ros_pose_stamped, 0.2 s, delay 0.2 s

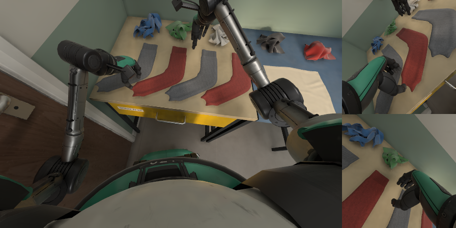R 636 -190 872, 0 0 -100, 98 -21 0, 46, tips 15 16 124, 21 77 125, 4 77 125, -12 78 122, -28 79 109. L 463 95 843, -1 0 -100, -88 47 0, 43, tips 15 -19 124, 21 -77 125, 4 -78 125, -12 -78 122, -28 -80 109. Base. Head -8 57. Camera 138 -9 1228, 38 -7 -92, -13 -99 2
right_pose: {position: {x: 0.6362, y: -0.1897, z: 0.8723}, orientation: {x: -0.777, y: -0.629, z: 0.001, w: 0.002}}
right_gripper: {position: 0.0458}
right_thumb: {thumb_x: 0.0149, thumb_y: 0.0164, thumb_z: 0.1244}
right_index: {index_x: 0.0206, index_y: 0.0770, index_z: 0.1253}
right_middle: {middle_x: 0.0042, middle_y: 0.0773, middle_z: 0.1251}
right_ring: {ring_x: -0.0121, ring_y: 0.0777, ring_z: 0.1217}
right_little: {little_x: -0.0279, little_y: 0.0795, little_z: 0.1092}
left_pose: {position: {x: 0.4631, y: 0.0948, z: 0.8428}, orientation: {x: 0.514, y: -0.858, z: 0.001, w: 0.004}}
left_gripper: {position: 0.0431}
left_thumb: {thumb_x: 0.0151, thumb_y: -0.0190, thumb_z: 0.1243}
left_index: {index_x: 0.0212, index_y: -0.0767, index_z: 0.1253}
left_middle: {middle_x: 0.0045, middle_y: -0.0775, middle_z: 0.1253}
left_ring: {ring_x: -0.0121, ring_y: -0.0781, ring_z: 0.1215}
left_little: {little_x: -0.0276, little_y: -0.0798, little_z: 0.1088}
base: {forward: 0.0000, left: 0.0000, turn_left: 0.000}
head: {pan: -0.132, tilt: 1.001}

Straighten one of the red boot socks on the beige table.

right_pose: {position: {x: 0.6681, y: -0.1521, z: 0.8559}, orientation: {x: -0.778, y: -0.628, z: -0.003, w: -0.001}}
right_gripper: {position: 0.0362}
right_thumb: {thumb_x: 0.0150, thumb_y: 0.0253, thumb_z: 0.1233}
right_index: {index_x: 0.0205, index_y: 0.0722, index_z: 0.1253}
right_middle: {middle_x: 0.0043, middle_y: 0.0738, middle_z: 0.1251}
right_ring: {ring_x: -0.0121, ring_y: 0.0757, ring_z: 0.1217}
right_little: {little_x: -0.0279, little_y: 0.0772, little_z: 0.1092}
left_pose: {position: {x: 0.4628, y: 0.0941, z: 0.8361}, orientation: {x: 0.496, y: -0.868, z: 0.000, w: 0.004}}
left_gripper: {position: 0.0426}
left_thumb: {thumb_x: 0.0151, thumb_y: -0.0185, thumb_z: 0.1242}
left_index: {index_x: 0.0210, index_y: -0.0748, index_z: 0.1253}
left_middle: {middle_x: 0.0045, middle_y: -0.0752, middle_z: 0.1253}
left_ring: {ring_x: -0.0122, ring_y: -0.0769, ring_z: 0.1215}
left_little: {little_x: -0.0276, little_y: -0.0787, little_z: 0.1088}
